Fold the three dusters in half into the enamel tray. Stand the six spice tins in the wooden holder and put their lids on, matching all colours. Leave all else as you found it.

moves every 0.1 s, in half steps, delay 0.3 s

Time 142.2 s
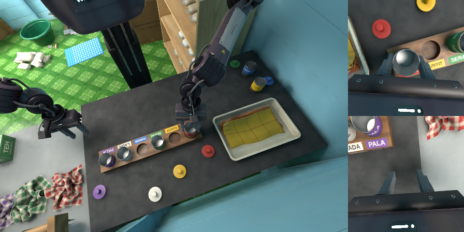C565 R391649298506598481403501474047e322541323 L506655303499594466400500503051e552576387

L502508501
L501510502e500498494
L499512502
L502512501
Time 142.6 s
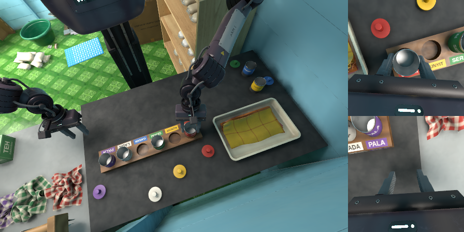C565 R391649298506598481403501474047e322541323 L506657303499594466400500503051e551576387

L501512502
L499510502
L499506502
L499504502
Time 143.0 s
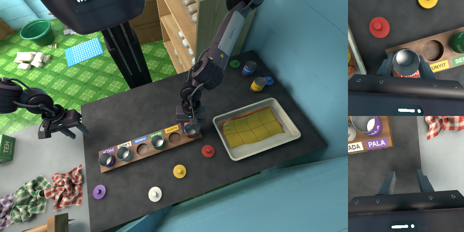C565 R391649298506598481403501474047e322541323 L506660303499594466400500503051e551576387

hold
hold
L499500502500500500510
hold
hold
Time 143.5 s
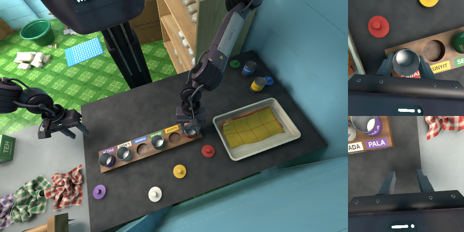C565 R391649298506598481403501474047e322541323 L506661303499594466400500503051e551577387

hold
hold
L501498502
hold
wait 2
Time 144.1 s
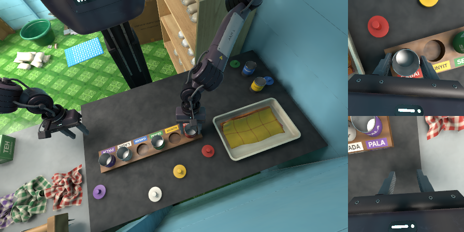C565 R391649298506598481403501474047e322541323 L506661303499594466400500503061e551577387

L501488502
L501476502
L499464502
L501458502
L510454509500498500500
L520458516502496501503
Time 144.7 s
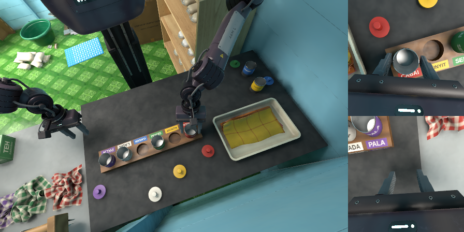C565 R391649298506598481403501474047e322541323 L506658303499594466400500503061e552576387

L541474530502490501500
L561490542502486501500
L569500551504484501500
L571502551504484501500
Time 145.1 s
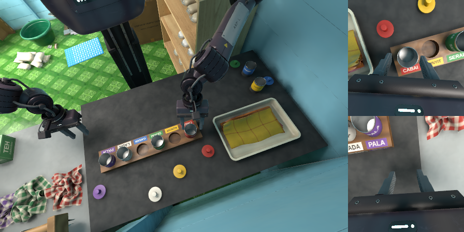C565 R391649298506598481403501474047e322541323 L509649305500594466400500501061e555572391

L571502551504484501500e521462550
L571500549504484501500
L571500549502484501500
L568502553502484501504
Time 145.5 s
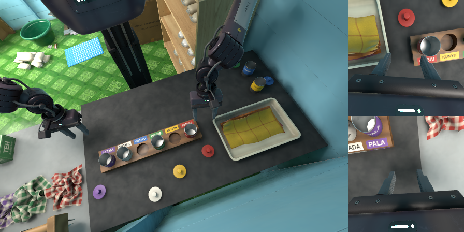C565 R391648298506598481403501474047e322541323 L524649316503595469401500489064e560565403

L569500551502484501500
L569500549504484501505
L569500549504484499500
L571500551504484499500
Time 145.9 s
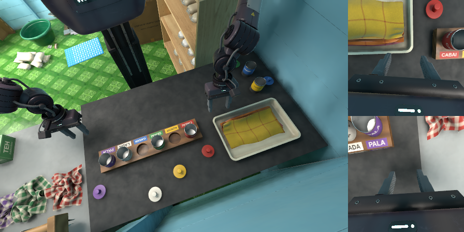C565 R391648298506598481403501474047e322541323 L540649327506596471403499476064e562556414

L571500551504484501500
L569502551502482501500
L567504550502484501500
L569506551504484501503
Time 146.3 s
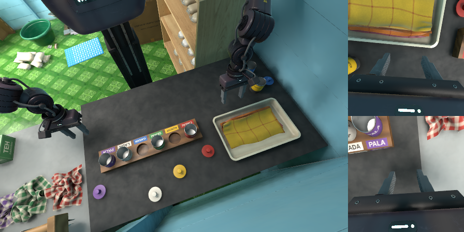C565 R391648298506598481403501474047e322541323 L556649337509596475407500464069e563548422

L569506551503482503500
L567504548503484503500
L562504547504486501500
L555504541502486501500
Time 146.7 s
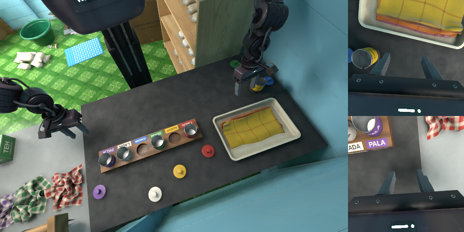C565 R391648298506598480403501474047e322541323 L571650348511597479412500452069e562542427

L548504536502488501500
L537502531502490501500
L529502523502492501500
L520500516502494501500
